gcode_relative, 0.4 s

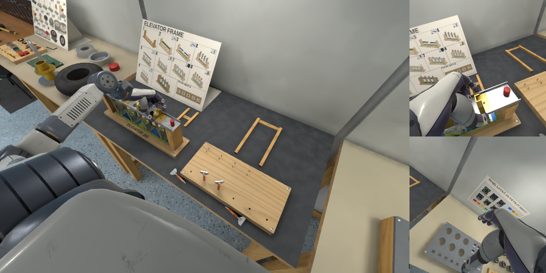R 392 -470 556, 0 0 -100, 100 0 0, 96, tips 15 -12 123, 21 106 124, 4 106 125, -13 107 122, -28 104 102. L 442 493 180, 1 -41 -91, -100 -1 -1, 34, tips 15 -13 124, 15 -80 125, 6 -43 70, -10 -40 62, -21 -38 56. Base. Camera 112 42 700, 51 34 -79, 56 -83 0

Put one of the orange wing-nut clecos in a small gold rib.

T2 G91 G1 X-0.2 Y-0.7 Z3.0 A0.0 B0.0 C-0.2 S34.6
T2 M100 (middle) 0.0 0.1 1.7
T2 M100 (ring) 0.1 0.1 2.3
T2 M100 (little) -0.3 0.1 2.2
